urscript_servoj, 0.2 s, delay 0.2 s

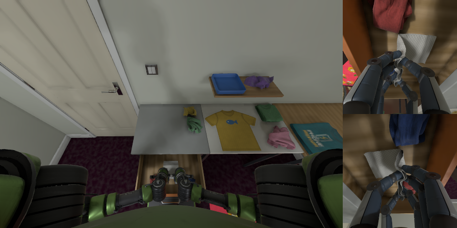R joints -75 -33 112 -44 -65 -89, 203 -36 785, 5 14 -99, -100 -1 -5, 0, tips 0 -2 144, 12 11 144, -12 7 148. L joints -76 -32 111 -44 -67 -87, 202 33 785, 5 -14 -99, 100 1 5, 0, tips 0 7 145, 12 -5 147, -12 -3 147. Torso joints 698. Base. Head 0 55. Camera 103 0 1693, 57 0 -82, 0 -100 0
servoj([-1.3096, -0.5725, 1.9517, -0.7660, -1.1360, -1.5499]) # right
rq_move(255) # right
set_thumb([0.000, -0.002, 0.144]) # right
set_index([0.012, 0.011, 0.144]) # right
set_middle([-0.012, 0.007, 0.148]) # right
servoj([-1.3234, -0.5602, 1.9454, -0.7655, -1.1652, -1.5245]) # left
rq_move(255) # left
set_thumb([0.000, 0.007, 0.145]) # left
set_index([0.012, -0.005, 0.147]) # left
set_middle([-0.012, -0.003, 0.147]) # left
set_torso([0.698])
set_base([0.000, 0.000, 0.0000])
set_head([-0.0015, 0.9593])

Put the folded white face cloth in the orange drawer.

servoj([-1.1545, -0.5164, 1.8444, -0.8573, -0.9841, -1.5905]) # right
set_thumb([0.000, 0.025, 0.125]) # right
set_index([0.012, -0.004, 0.137]) # right
set_middle([-0.012, -0.021, 0.132]) # right
servoj([-1.1534, -0.5249, 1.8497, -0.8583, -0.9973, -1.5695]) # left
set_thumb([0.000, -0.024, 0.125]) # left
set_index([0.012, 0.021, 0.133]) # left
set_middle([-0.012, 0.023, 0.132]) # left
set_base([0.000, 0.000, 0.0001])
